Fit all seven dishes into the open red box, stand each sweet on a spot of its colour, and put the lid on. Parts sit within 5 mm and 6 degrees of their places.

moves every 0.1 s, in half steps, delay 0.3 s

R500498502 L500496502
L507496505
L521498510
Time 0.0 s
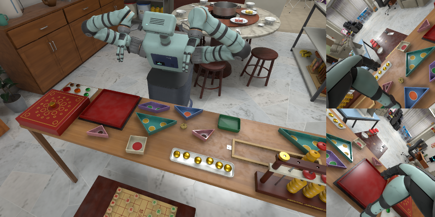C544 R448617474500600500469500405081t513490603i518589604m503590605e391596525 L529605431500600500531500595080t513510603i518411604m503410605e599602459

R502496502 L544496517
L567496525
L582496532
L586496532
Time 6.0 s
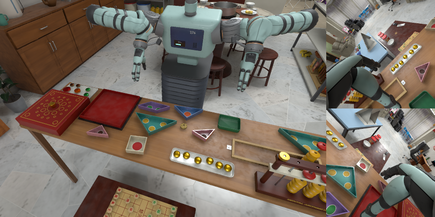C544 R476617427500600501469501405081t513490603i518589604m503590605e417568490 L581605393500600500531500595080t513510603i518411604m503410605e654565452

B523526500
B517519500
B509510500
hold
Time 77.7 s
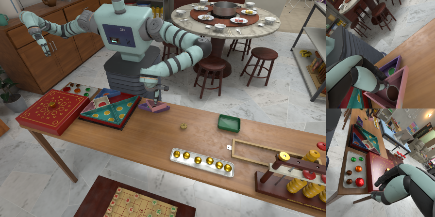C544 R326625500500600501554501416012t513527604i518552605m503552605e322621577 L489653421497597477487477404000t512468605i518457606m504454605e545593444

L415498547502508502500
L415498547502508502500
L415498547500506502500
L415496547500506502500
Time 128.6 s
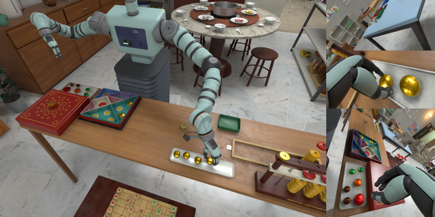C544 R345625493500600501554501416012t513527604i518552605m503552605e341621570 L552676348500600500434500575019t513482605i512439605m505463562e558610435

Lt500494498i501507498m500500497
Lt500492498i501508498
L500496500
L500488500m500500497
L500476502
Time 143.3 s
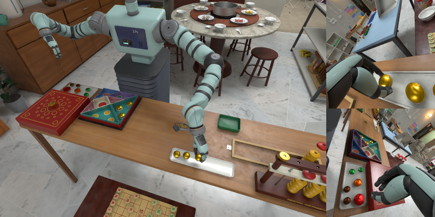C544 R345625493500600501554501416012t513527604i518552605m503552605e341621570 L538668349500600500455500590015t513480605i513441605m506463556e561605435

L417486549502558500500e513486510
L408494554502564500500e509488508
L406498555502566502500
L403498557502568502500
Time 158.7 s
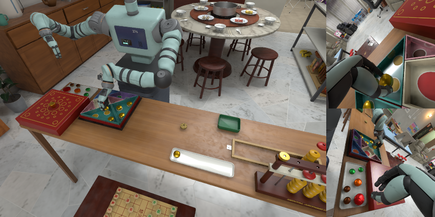C544 R345625493500600501554500416012t513527604i518552605m503552605e341621570 L421668424500600500532500595015t514480605i513441606m506463555e501621425

L502510500t500495499i500506499
Lt500498500i500502500
Lt500501500i500499500
Lt500501500i500499500
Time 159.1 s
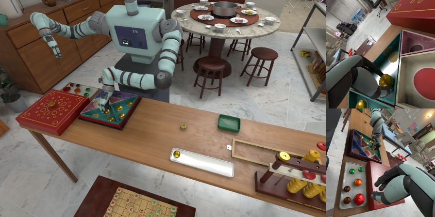C544 R345625493500600501554500416012t513527604i518552605m503552605e341621570 L421673424500600500532500595015t513480604i513441606m506463555e501624426

Lt500502500i500498500
Lt500502500i500498500
Lt500504500i500496500
L502496502t500503500m500500501
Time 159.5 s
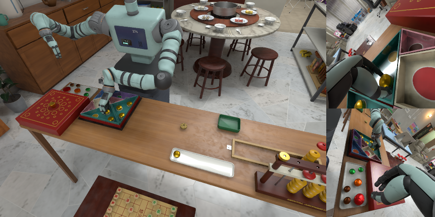C544 R345625493500600501554500416012t513527604i518552605m503552605e341621570 L421674424500600500532500595018t513482605i512439606m506463555e501624426

Li500498500m500500504
Lm500500505
L502490500i500501500m500500505e497490495
L502478500t500502500i500499500
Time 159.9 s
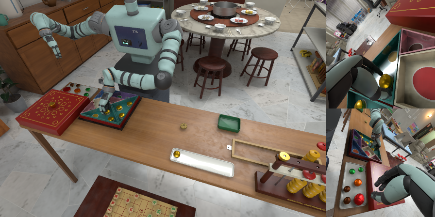C544 R345625493500600501554500416012t513527604i518552605m503552605e341621570 L421673424500600500532500595023t513485605i512435606m506463556e501624426

L504462501t500503500i500498500
L509450497m500500501
L522446487500496500500
L540450476500494500500
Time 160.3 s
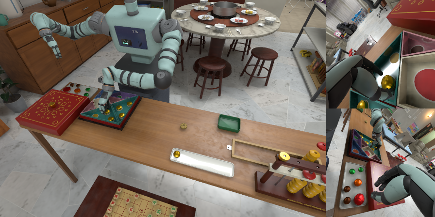C544 R345625493500600501554500416012t513527604i518552605m503552605e341621570 L421672424500600500532500595023t513486605i512435606m506463561e501622425

L561462460500490500500
L580478444500488500500
L594490434500486500500
L601496430500484500500
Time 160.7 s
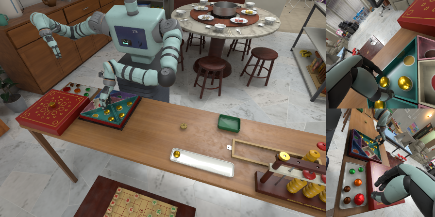C544 R345625493500600501554500416012t513527604i518552605m503552605e341621570 L427660420500600500529500596027t512488605i512434606m506464562e505617422

L601496430500484500500
L601496430498484500500
L603498430498482498500e580474517
L603498430500482498500e574472520
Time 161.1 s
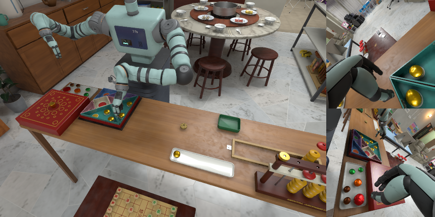C544 R345625493500600501554500416012t513527604i518552605m503552605e341621570 L448658405499600501518500598027t512488605i512434606m506464562e525613422

L601498428500484500500e569476524
L603498428498484500500e561478524
L603496430498484500500
L603496430500484500500
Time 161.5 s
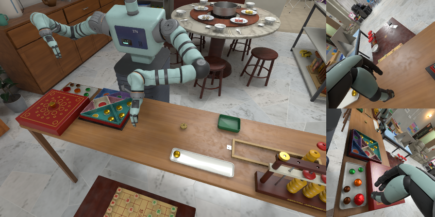C544 R345625493500600501554500416012t513527604i518552605m503552605e341621570 L470658389500600500505500600027t512488605i512434606m506464562e544608426

L601498430500484500500
L599498431498484500500
L592504436498484500500
L582510443498486500500
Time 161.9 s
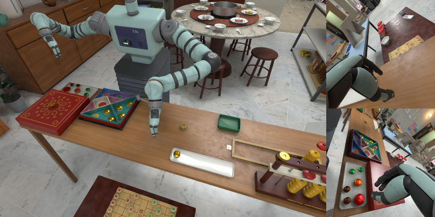C544 R345625493500600501554500416012t513527604i518552605m503552605e341621570 L493658373500600500493500600027t512488605i512434606m506464562e556603431

L564518458498490500500
L541522472498494500500
L520520487
L507516497500498500500
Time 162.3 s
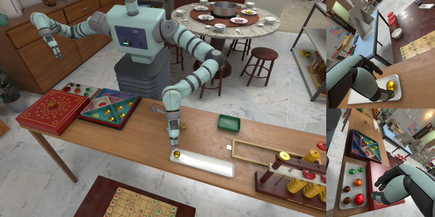C544 R345625493500600501554500416012t513527604i518552605m503552605e341621570 L512660359500600500482500598027t512488605i512433606m506464562e561602434

hold
L500500502
hold
hold
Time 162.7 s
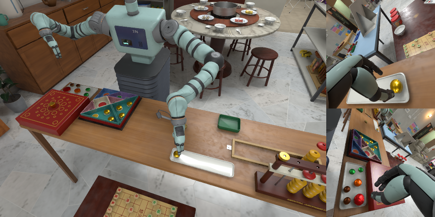C544 R345625493500600501554501416012t513527604i518552605m503552605e341621570 L516665357499600500480500598027t512488605i512433606m506464562e560604435

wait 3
L500496502
hold
L500498502
L500498502
hold
L502500502
L502506502
L502516502500500498500
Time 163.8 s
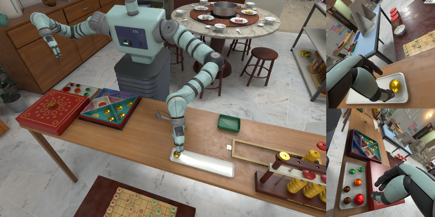C544 R345625493500600501554501416012t513527604i518552605m503552605e341621570 L516665357500600500480500598027t512488605i512433606m506464562e560604435

L502528502
L502534502
L502532502
L502524500t500494500i500506500e492508497
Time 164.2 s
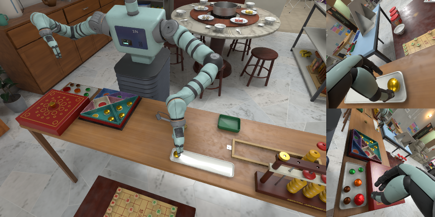C544 R345625493500600501554501416012t513527604i518552605m503552605e341621570 L516668357500600500480500598027t512488605i512433606m506464562e560606435

L500514500
L500506502i500506500
Lt500495500i500507500
Lt500496500i500507500
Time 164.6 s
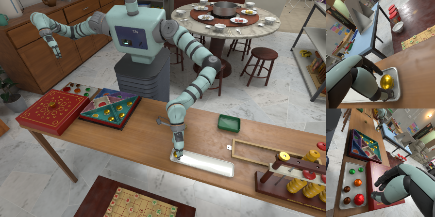C544 R345625493500600501554501416012t513527604i518552605m503552605e341621570 L516675357500600500480500598025t512487605i512435606m506464562e558609434

Lt500499500i500503499
Lt500495499i501506498
Lt501493499i502507498m500500497
Li501508499
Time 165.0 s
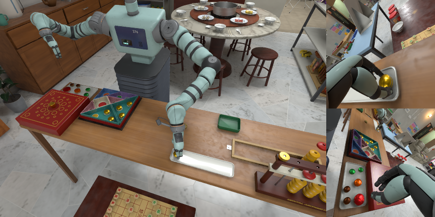C544 R345625493500600501554501416012t513527604i518552605m503552605e341621570 L516676357500600500480500598017t512482605i512441606m506464562e558609434

L502492502t501492499i501507499
L502484502m500500497
L502470502t500493498
L500454502
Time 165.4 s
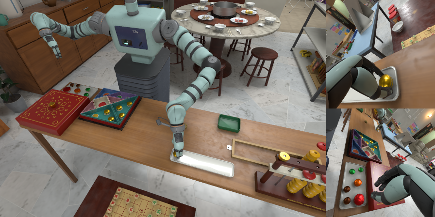C544 R345625493500600501554501416012t513527604i518552605m503552605e341621570 L516676357500600500480500598016t513482605i513443606m506463559e558609434

L493442505500504500500m500500498
L480440513500508500500
L460448524500516500500
L437462536500526500500
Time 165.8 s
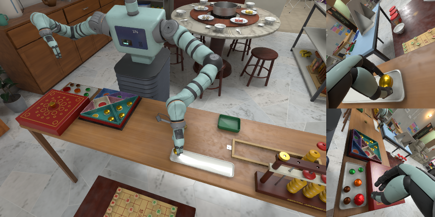C544 R345625493500600501554501416012t513527604i518552605m503552605e341621570 L516668357500600500480500598016t513482604i513443606m506463557e559606434

L419476547500534500500
L403490557500540500500
L395496562502544500500
L393498561502546500500e469512481
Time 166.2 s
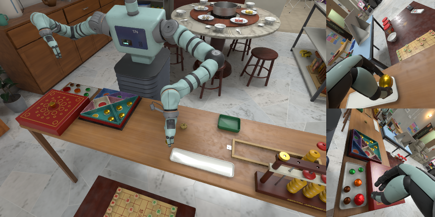C544 R345625493500600501554501416012t513527604i518552605m503552605e341621570 L505659363501600499496501600016t513482604i513443606m506463556e560602434

L392498563500546502500e463512480
L392498563500544502500
L395498562502544502500
L395498562502544500500
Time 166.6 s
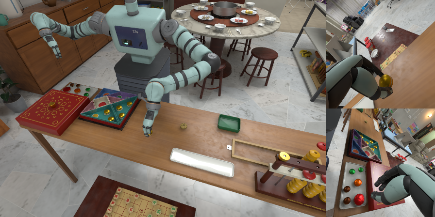C544 R345625493500600501554501416012t513527604i518552605m503552605e341621570 L481659376501600499529500596016t513482604i513443606m506463556e556604431

L393496561502544500500
L395498562502544502500
L395498562500546502500
L395496562500546502500
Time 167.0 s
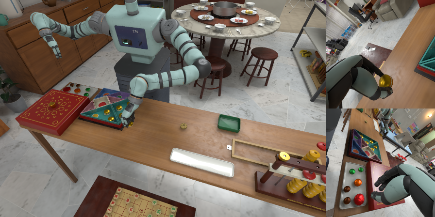C544 R345625493500600501554501416012t513527604i518552605m503552605e341621570 L457659389501600500559500581016t513482604i513443606m506463556e545608426

L395496562500544500500
L395496562500544500500
L401500559502542502500
L410508554502538502500
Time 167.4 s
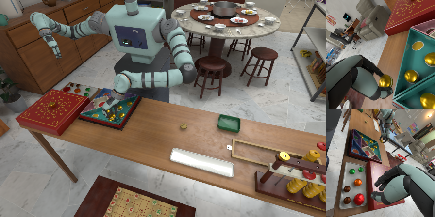C544 R345625493500600501554501416012t513527604i518552605m503552605e341621570 L433659402501600500583500556016t513482604i513443606m506463556e529612422

L428516543500530502500t501494499
L450520530500522502500
L473522518500512502500
L490518509500504502500
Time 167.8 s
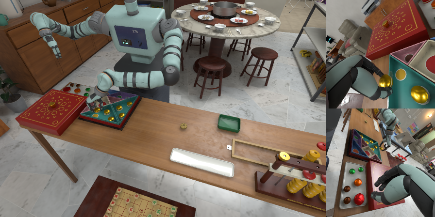C544 R345625493500600501554501416012t513527604i518552605m503552605e341621570 L411660414501600500596499528016t513482604i513443606m506463556e510614421

L500512502
hold
hold
hold
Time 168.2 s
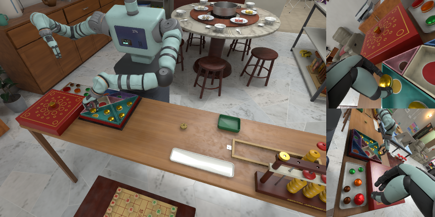C544 R345625493500600501554501416012t513527604i518552605m503552605e341621570 L406665418500600500598500520016t513482604i513443606m506463556e502617423

hold
hold
L504496501
hold
L504496503
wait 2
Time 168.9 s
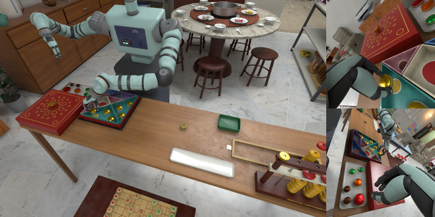C544 R345625493500600501554500416012t513527604i518552605m503552605e341621570 L406666418500600500598500521016t513482604i513443606m506463556e502618423

L502500500
L502504500
L502512500
L502520500
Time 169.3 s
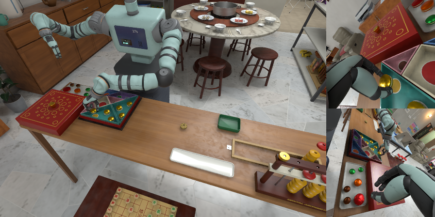C544 R345625493500600501554500416012t513527604i518552605m503552605e341621570 L406666418500600500598500521016t513482604i513443606m506463556e503618423

L502524502
L502524502
L502518500
L502510500t500495500i500505499
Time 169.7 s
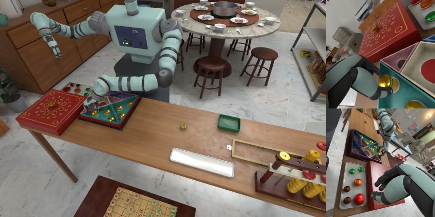C544 R345625493500600501554500416012t513527604i518552605m503552605e341621570 L406669417500600500598500520016t513482604i513443606m506463556e502619424

Lt500498500i500502500
Lt500501500i500499500
Li500499500
Lt500502500i500498500
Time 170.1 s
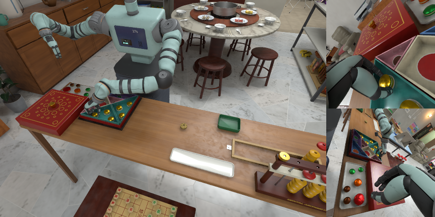C544 R345625493500600501554500416012t513527604i518552605m503552605e341621570 L406674417500600500598500521016t513482604i513443606m506463556e502622425

Lt500502500i500498500
Lt500504500i500496500
Lt500503500i500495500m500500502
Lt500501500m500500504
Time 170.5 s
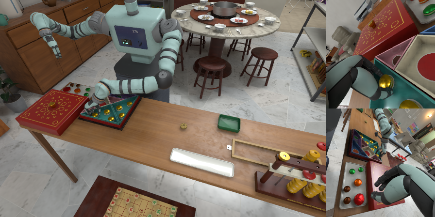C544 R345625493500600501554500416012t513527604i518552605m503552605e341621570 L406674417500600500598500521019t513484604i512441606m506463556e502622425

Lt500499500i500499500m500500505
Rt500496501i500506501m500497498 Lm499500504
Rt500485502i499518502m501488488 Li500500499m499500503
Rt500472501i497530500m502485473
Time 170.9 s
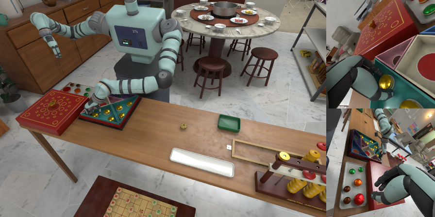C544 R345625493500600501554500416012t513527604i518552605m503552605e341621570 L406674417500600500598500521024t513487604i512436606m506463556e502622425

Rt500468498i496530497m502490465 Lm500500501
Rt500476497i496520496m501498472
Rm500500485
Rm500500494
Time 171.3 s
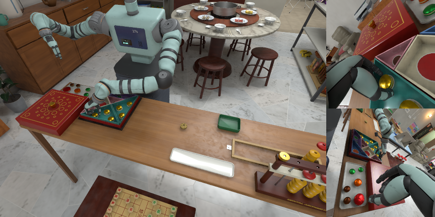C544 R345625493500600501554500416028t512514606i517569607m504540592e341621570 L406674417500600500598500521023t513486604i512436605m505464562e502622425

Rm500499497
Ri500501500
Rm500500499
hold
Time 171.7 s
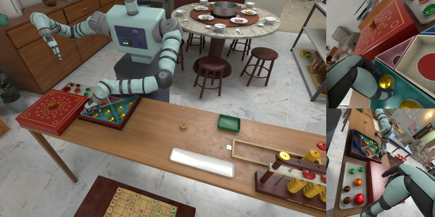C544 R345625493500600501554500416060t512490603i513588604m505537564e341621570 L406674417500600500598500521023t513486604i512435605m505464562e502622425

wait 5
R509502497500496500500t500507501i500491502 L502488502
R513508492500488500500t500513501i500486502 L502476502
R523518484500478500500t500515501i500484501 L502460500
R533528475500468500500t500512500i500488500 L504444501
R542536466498458500500t500511500i500490500 L506428499
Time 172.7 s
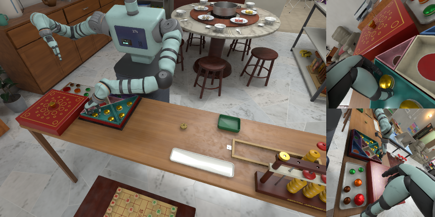C544 R346626493500600501555500416058t512491604i513587604m505537562e341621570 L406673417500600500598500521023t513486604i512435605m505464562e502622425

R549544460498450500500t500505500i500497500 L512416500
R554546458500448500500t500508500i500493500m500500498 L531416497e526444480
R554546456498446502500t500503500i500498500m500500501 L552424492
R554546456498446500500i500496500m500500501 L577430486502498500500
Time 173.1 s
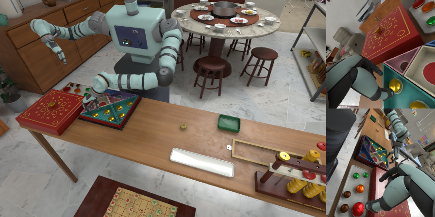C544 R352632487500600501573500432033t513508605i513570605m505537562e338621565 L406662417500600499598500521023t513486604i512435605m505464562e503616422

R554548456498448500500i500501500m500500501e485510418 L596434481502496500500
R554548456498448500500e490516413 L609440480500494498500
R554546458498448500500i500501500e497516410 L617442481
R547548463498452500500 L617442481502496498500
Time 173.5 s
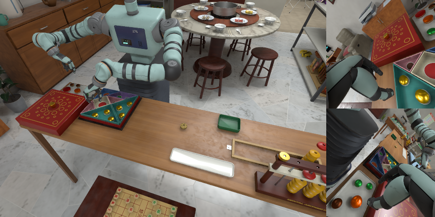C544 R363644477500600501594500466025t512513605i513565606m505536562e333620551 L416645415499600499598501521023t513486604i512435605m505464562e514604419

R539550470498460500500 L617442479502494500500
R530546479498472500500 L619442479
R520538487498482500500 L619442479502496498500
R509526495 L617442479500494498500
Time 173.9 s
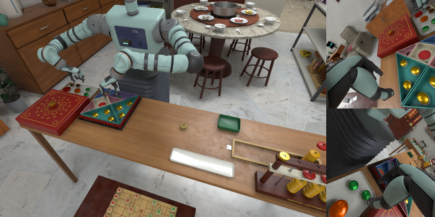C544 R374655468500600501600500505025t512513605i513566606m505537563e332623532 L441632411500600499597500525023t513486604i512435605m505464562e537595421

R502514500500498502500 L617442481500496498500
R502506502 L615442480502496498500
L613444478502494498500
L601450480
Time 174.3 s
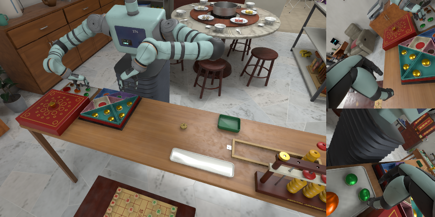C544 R379664464500600500598500520025t512513605i513566606m505537563e334626525 L466620406499600499596501529023t513486604i512435605m505464562e559585433

L584458485500498500500
L557470489500498500500
L534482493
L516490499
